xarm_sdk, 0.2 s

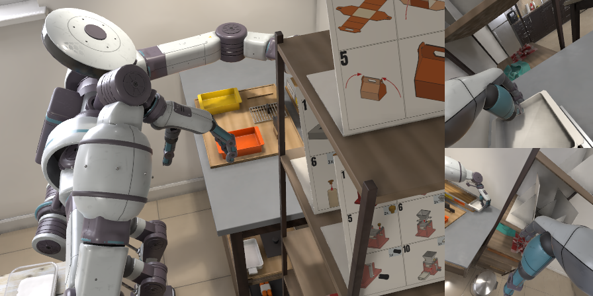R 383 -342 1305, 0 0 -100, 100 0 0, 119, tips 21 -14 152, 30 130 154, 6 130 155. L 875 26 919, -4 -8 -100, -7 99 -8, 0, tips 20 -50 153, 32 -67 154, 9 -66 155. Base. Camera 447 -1139 2038, -1 74 -67, 99 -8 -10
right.set_servo_cartesian([383.3, -341.5, 1304.6, -180.0, 0.1, 89.9])
right.set_gripper_position(850)
right.move_thumb(21.3, -13.6, 151.9)
right.move_index(29.9, 129.6, 153.6)
right.move_middle(5.7, 130.3, 154.5)
left.set_servo_cartesian([874.9, 26.2, 919.2, -175.6, -2.5, -176.0])
left.set_gripper_position(0)
left.move_thumb(20.0, -49.8, 152.9)
left.move_index(32.1, -67.0, 154.1)
left.move_middle(8.9, -66.3, 154.8)
base.move(0.0, 0.0, 0.0)

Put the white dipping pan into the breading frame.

right.set_servo_cartesian([382.9, -341.7, 1304.6, -180.0, 0.1, 89.9])
right.move_thumb(21.2, -13.5, 151.9)
right.move_index(30.0, 129.5, 153.6)
left.set_servo_cartesian([874.2, 30.9, 919.4, -175.7, -2.5, -176.0])
left.move_thumb(23.8, -86.7, 134.9)
left.move_index(29.5, -49.9, 146.5)
left.move_middle(7.3, -50.8, 146.6)
base.move(0.1, -0.1, 0.0)
